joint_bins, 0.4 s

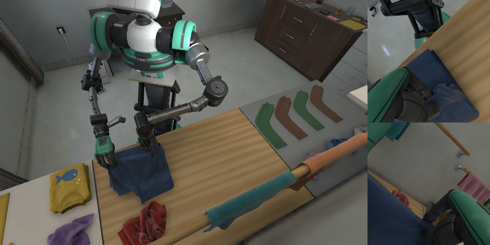R joints 28 24 -42 96 21 -33 15, 566 3 992, 44 30 -85, 71 46 53, 4, tips 13 31 124, 21 49 125, 9 51 127, -13 49 122, -28 49 110. L joints 71 40 -79 96 80 -89 -92, 464 158 992, 44 29 -85, 71 47 53, 2, tips 19 -33 125, 22 -52 126, 3 -49 125, -13 -48 121, -27 -49 110. Torso joints 377. Base. Camera 814 377 1738, -59 -13 -80, -22 97 1

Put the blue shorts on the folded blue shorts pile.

105 138 133 139 119 146 130 0 128 128 128 128 128 128 128 128 128 128 128 128 128 128 128 119 128 121 143 114 135 145 0 128 128 128 128 128 128 128 128 128 128 128 128 128 128 128 128 128 128 128
